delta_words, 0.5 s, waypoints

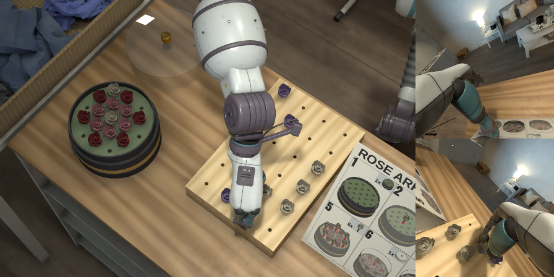R 53 1356 516, 0 100 -1, -17 -1 -99, 15, tips 21 34 153, 23 84 154, 8 54 92. L 387 1146 290, 0 100 0, 30 0 95, 119, tips 21 13 152, 30 -130 154, 6 -130 154. Camera 1441, -2 89 45, 100 3 0

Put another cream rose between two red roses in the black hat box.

R left 3 up 66 away 2 tipaway 0 close 15t501511498i501491498m500500492
